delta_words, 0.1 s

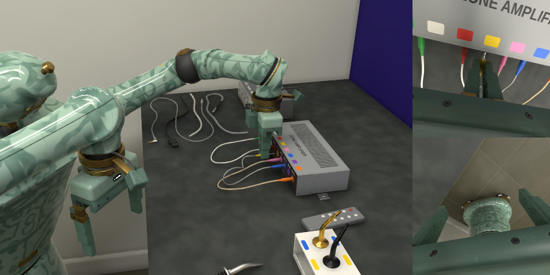R -169 472 557, 0 100 0, -50 0 -87, 110. L 127 534 890, 0 100 0, 16 0 -99, 6. Camera 574, -1 48 88, 100 3 0

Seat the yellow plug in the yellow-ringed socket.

R right 0 L right 2 close 6
